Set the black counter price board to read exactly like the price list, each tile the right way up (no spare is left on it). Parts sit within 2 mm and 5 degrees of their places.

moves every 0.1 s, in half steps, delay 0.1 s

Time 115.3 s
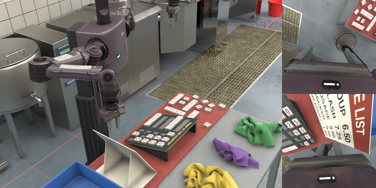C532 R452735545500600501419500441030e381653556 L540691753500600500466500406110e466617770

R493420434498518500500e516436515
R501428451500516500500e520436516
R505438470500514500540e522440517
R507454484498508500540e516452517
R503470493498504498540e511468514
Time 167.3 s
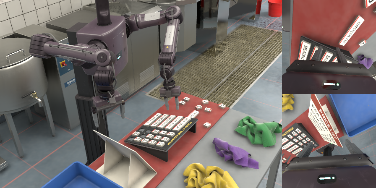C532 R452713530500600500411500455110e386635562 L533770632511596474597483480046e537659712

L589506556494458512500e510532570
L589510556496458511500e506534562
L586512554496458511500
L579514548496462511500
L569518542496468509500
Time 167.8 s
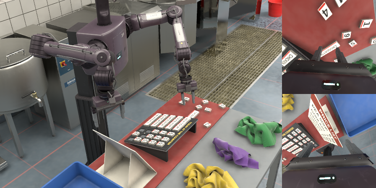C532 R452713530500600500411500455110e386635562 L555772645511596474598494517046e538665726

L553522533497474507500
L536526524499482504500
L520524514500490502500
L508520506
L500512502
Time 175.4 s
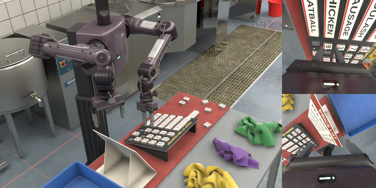C532 R452713530500600500411500455110e386635562 L496768598503594467577476441046e527669679

L589480556518494498500
L595488558518494498500
L600496559520494497500
L602498559520494497500
L602502559519494496500
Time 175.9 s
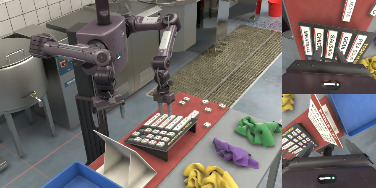C532 R452713530500600500411500455110e386635562 L519766612506598483580485441046e531663688

L601504557519494496500
L599508555519492496500
L601510557519492496500
L601512555518494496500
L601514555518494496500
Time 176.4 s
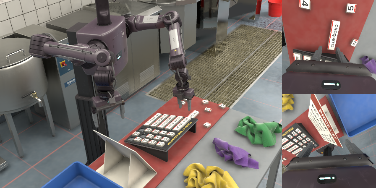C532 R452713530500600500411500455110e386635562 L548768628510600502583493445046e532661691

L599516555519494494500e496530481
L596518554519494494500e495544477
L587520548516494496500
L575522542513494495500e484552467
L557526534511496495500e479554464
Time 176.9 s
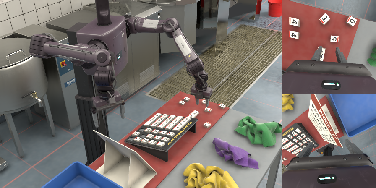C532 R452713530500600500411500455110e386635562 L574773642512598519586499449046e531669687

L538528524507498496500e480554466
L519522512e484540475
L504518507e490526484
L499510504e493516489
Le496508493
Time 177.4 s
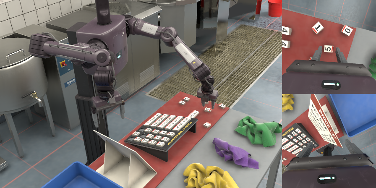C532 R452713530500600500411500455110e386634562 L581780646514596523587500450046e527680681

hold
hold
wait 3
L495498505
hold
hold
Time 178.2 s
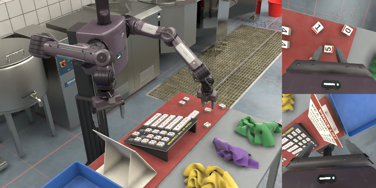C532 R452713530500600500411500455110e386634562 L581780646514596523587500450046e528680681

hold
L497508503
L494518501502502500500
L494522501
L497518503500502500478e490530490
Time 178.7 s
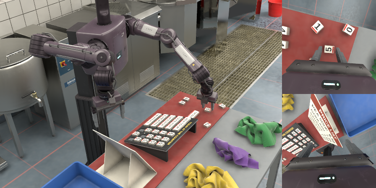C532 R452713530500600500411500455110e386634562 L581783646514596524586500450046e527682680

hold
hold
L499498504
hold
hold
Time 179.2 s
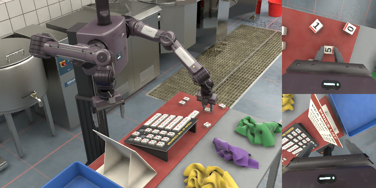C532 R452713530500600500411500455110e386635563 L581785646514596524586500449033e526685679

L497496505
L497488505
L497474505498498500500
L491456504496492499500
L482446502493482497500
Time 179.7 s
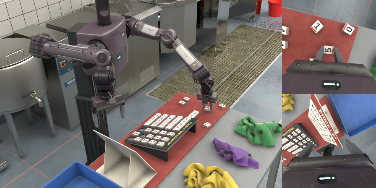C532 R452713530500600500411500455110e386635562 L581781646514596523587500450033e527683681

L467448497487466495500
L451458491480450494500
L445466484478440493500e521474547
L440474479476438495500e513480538
L437480475477438497500e512490536
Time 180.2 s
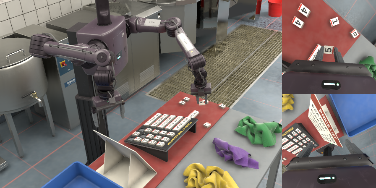C532 R452713530500600500411500455110e386635563 L570769642512598513599489491033e534672694

L435484474477438499500e509494529
L434488472478438501500e504496518
L434490470478438501500e506508517
L434490470480440503500
L433490468479440507500
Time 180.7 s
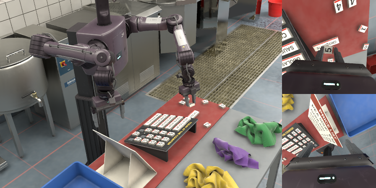C532 R452712530500600500411500455110e386634562 L550765632510599497583493555033e537671704

L430496465479440509500
L430492463481442508500
L428494463481444508500
L429496461482444510500
L429498459482444512500
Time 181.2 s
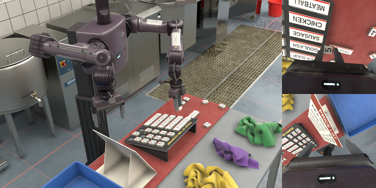C532 R452713530500600500411500455110e386634562 L533764622508598484547510588033e537677705

L429498457483444514500
L427498457481446517500
L426498455481448517500
L426500455484448518500e487530468
L426500453484450520500
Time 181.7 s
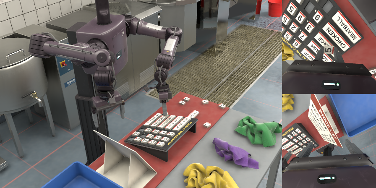C532 R452713530500600500411500455110e386634562 L512764608505595470489530595033e534688697

L425502451486452520500
L425502450486452520500
L427504449485452522500
L429506449485454522500
L434508452488460521500
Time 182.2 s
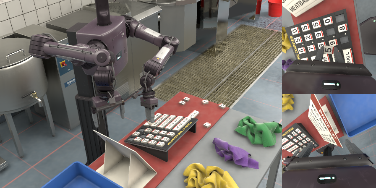C532 R452713530500600500411500455110e386635562 L494765594503591460446535577033e528697689

L443512458490466519500e462542470
L462520468492476512500e469538480
L479526480495486507500
L492522492497494505500
L500516498
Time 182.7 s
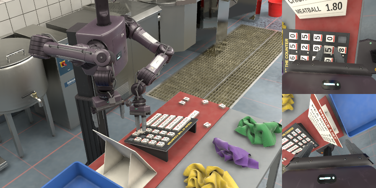C532 R452713530500600500411500455110e386635562 L483771584502589454425532559033e520707682

L502510502
L500504502
hold
hold
hold
hold
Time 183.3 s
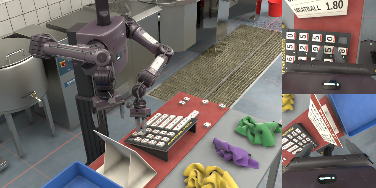C532 R452713530500600500411500455110e386635562 L483773584501589454425532559033e519708682

hold
hold
L500498502
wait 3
L500506502500498498500
L502514500
L502514500
L502510502
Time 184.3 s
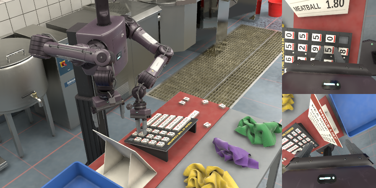C532 R452713530500600500411500455110e386635562 L484775583502589454425532558033e519708682

L501506506502500500500
L500504508506500501500
L500506502512498499500
L500506498516496500500
L500502498512496499500
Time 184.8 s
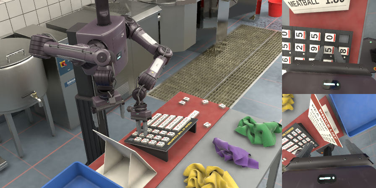C532 R452713530500600500411500455110e386635562 L484777584503592460425528559033e517708680

hold
hold
L500498502500500500500
hold
hold
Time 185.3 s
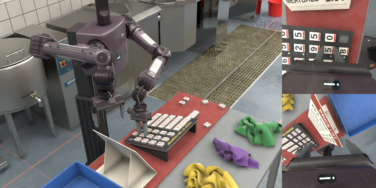C532 R452713530500600500411500455110e386635562 L484777584503593464424525560033e515707676

hold
L498498502
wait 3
L498498502500500500510
L498498502500500500505
hold
hold
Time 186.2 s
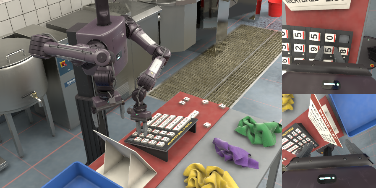C532 R452713530500600500411500455110e386635562 L484777584503593464424525560034e515707676

hold
L499492504
L497482505498500500508
L502474516498498500500
L510470537500492502500
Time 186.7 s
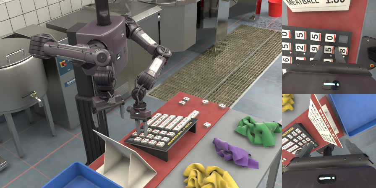C532 R452713530500600500411500455110e386635562 L484775584503593463424526559038e515707676

L528474561503486505500e531496538
L547482581504482507500e552476558
L564488592506478509500e561458568
L573492596508474508500e560446574
L579496595508474508500e550458585
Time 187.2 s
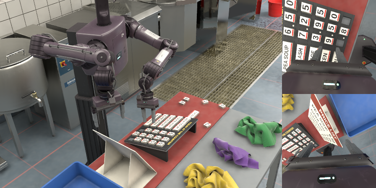C532 R452713530500600500411500455110e386635562 L496769604503594467414519547046e526702690

L583498592506474509500e536478592
L584500589506474509500
L588502587508474508500
L591502584508474506500
L594504579506474507500
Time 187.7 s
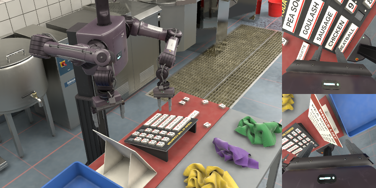C532 R452713530500600500411500455110e386635562 L519769628503596474403510524046e535696715

L596504577506474507500
L597506574507474505500
L600506571507474505500
L603508567505474505500
L605510564505476503500e500484525
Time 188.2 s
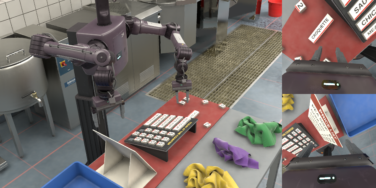C532 R452713530500600500411500455110e386635562 L546771649503598480400503500046e535693734

L605512562505476503500
L601512555505476503500
L593514546505478503500
L576516536504484501500
L558520528504488499500
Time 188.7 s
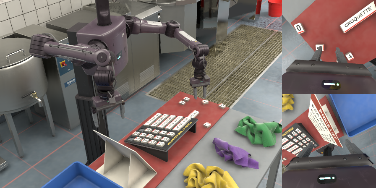C532 R452713530500600500411500455110e386635562 L574775664503599485402500478046e535691737

L535522517502492500500
L514520509
L503514503
hold
hold
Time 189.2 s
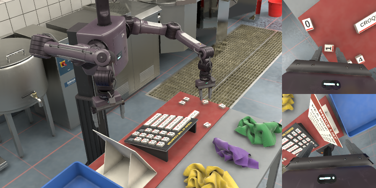C532 R452713530500600500411500455110e386635562 L580780667504599487404500474046e535692733

hold
L495502505500498500500
L494506508
L495512507
L498518502
L498518500
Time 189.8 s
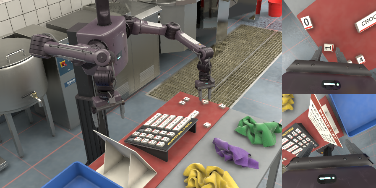C532 R452713530500600500411500455110e386635562 L580782668504599487404500473046e535693734

L498514502500498500478
hold
hold
L498498502
hold
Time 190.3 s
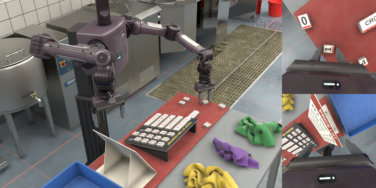C532 R452713530500600500411500455110e386635562 L580785668504599487404500472042e534694733

hold
L498498502
L498488502
L496476501
L487464497498504498500
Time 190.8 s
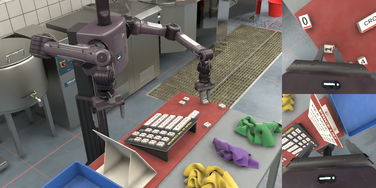C532 R452713530500600500411500455110e386635562 L580783667504599487404500472033e535693734

L475460487498508498500
L450462470497514497500e502484508
L426470455495520495500
L408478447495524495500
L401482443495526495500
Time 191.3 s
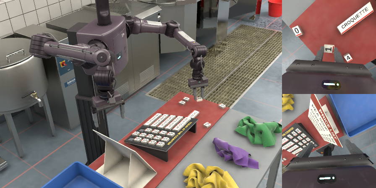C532 R452713530500600500411500455110e386635562 L564774657506598483401503487033e534691737

L400484441494526493500
L400486441494528493500
L398488439494528493500
L398490439494526493500e505504452
L398490441494526493500
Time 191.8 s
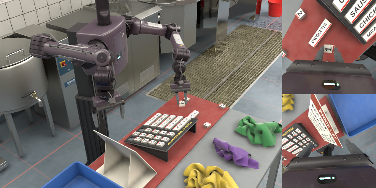C532 R452713530500600500411500455110e386635562 L539771641507597477401510510033e535693732

L400490441494528491500
L400492439496528491500
L400494439496526491500
L398496439494526491500
L398496439493526489500e485492409
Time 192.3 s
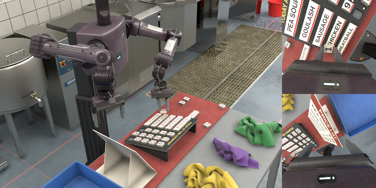C532 R452713530500600500411500455110e386635562 L512769623509595471408519534033e535696713

L400500441495526489500e481476400
L405502442495526489500e471486402
L412506446496524491500
L425508451496520491500
L449518465497514495500
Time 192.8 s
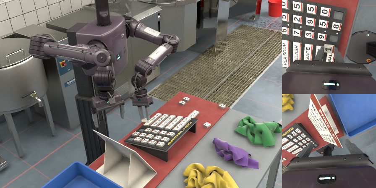C532 R452713530500600500411500455110e386635562 L486770606511593465421529554033e529694688

L470528476497508497500
L489524488498504498500
L500516498e492518502
L502510502e497516507
L500504502500500500500
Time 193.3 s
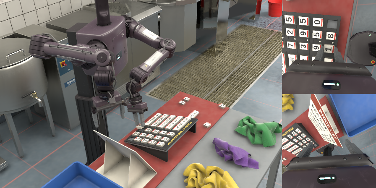C532 R452713530500600500411500455110e386635562 L481776601511592463425532558033e523698681

hold
hold
L503508503
L505516503500502500500
L505516503
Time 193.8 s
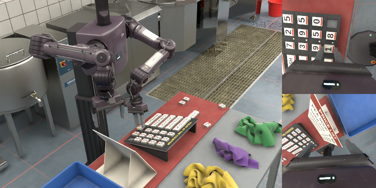C532 R452713530500600500411500455110e386635562 L482778601511592463425532558033e523699681

L502512502
L499508506502498500500
L498506509506498501500
L499510504515498501500
L502512500518498500500
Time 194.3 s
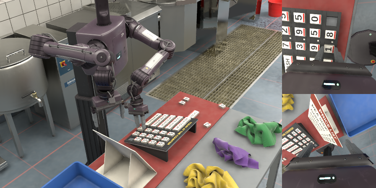C532 R452713530500600500411500455110e386635562 L482780601511593466425530559033e523700682

L502512500512498499500
L502512500506498499500
hold
hold
L500500500496500499500
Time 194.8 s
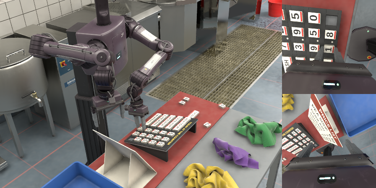C532 R452713530500600500411500455110e386635562 L482780601511596473424526560033e520700677

L498490500489502498500
L497482503485502499500
L495478505488502501500
L495482505492502500500
hold
